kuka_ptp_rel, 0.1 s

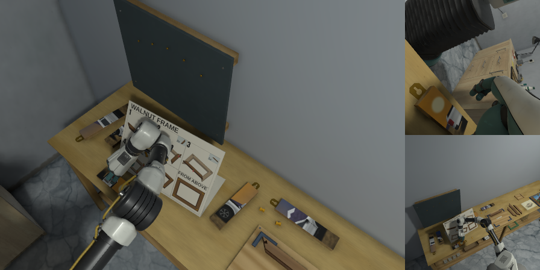R joints -34 124 67 -4 84 16, 496 -419 119, 35 22 -91, -53 85 0, 75, tips 15 2 125, 24 92 126, 6 92 125, -10 40 66, -21 39 59. Torso joints 194. Base. Camera -123 -494 1122, 54 -22 -81, -35 -94 2

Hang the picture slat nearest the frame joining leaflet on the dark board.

PTP_REL {A1 -0.46, A2 -0.16, A3 0.91, A4 0.05, A5 -1.18, A6 -0.33}
